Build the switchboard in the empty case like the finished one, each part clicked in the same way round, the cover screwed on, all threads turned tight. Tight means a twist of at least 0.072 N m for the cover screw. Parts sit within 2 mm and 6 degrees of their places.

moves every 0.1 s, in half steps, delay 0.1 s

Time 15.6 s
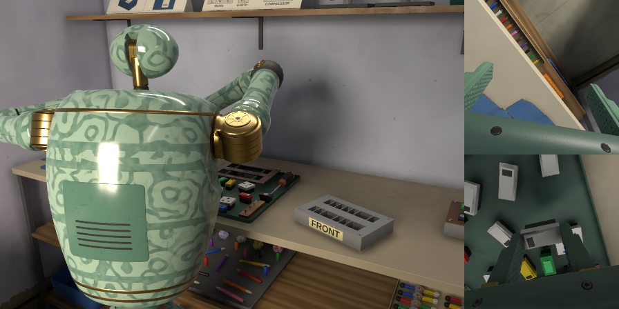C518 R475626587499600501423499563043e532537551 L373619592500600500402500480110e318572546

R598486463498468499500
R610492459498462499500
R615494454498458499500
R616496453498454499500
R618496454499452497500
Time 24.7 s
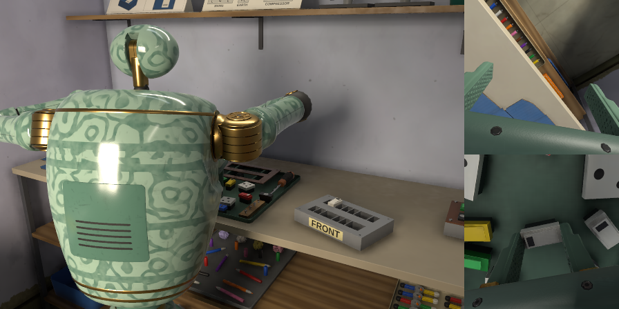C518 R486641580500600500477500403043e547561549 L373619592500600500402500480110e319572546

R500496500
R500480500
R501464498
R505448496
R512438495500502500500
R530446492500506500500
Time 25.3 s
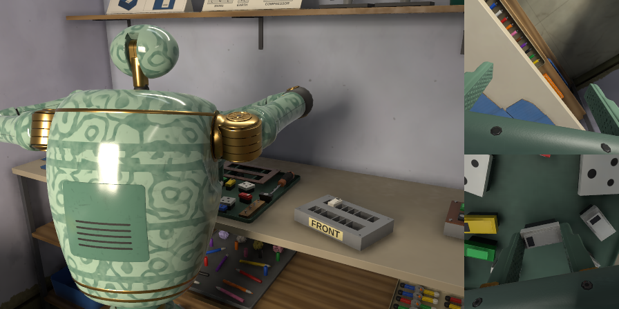C518 R487632580500600500477500403043e549554547 L373619592500600500402500480110e319572546

R552458485500510500500
R577472477500514500500
R597480470497516501500
R613488462498520499500
R623494456500522500500
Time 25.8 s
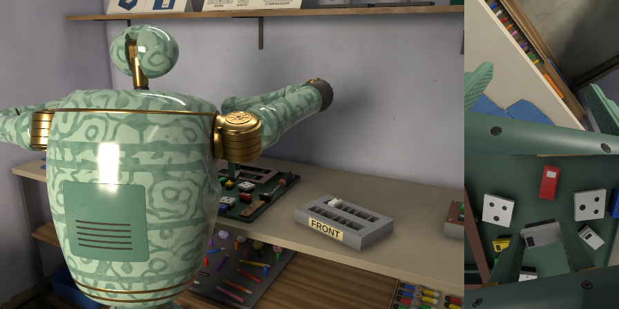C518 R506623574499600500465500406043e566551530 L373619592500600500402500480110e318572546

R623494452500524500500
R622496449498526499500
R623496448498526499500
R621496444499526497500
R620496441499526497500
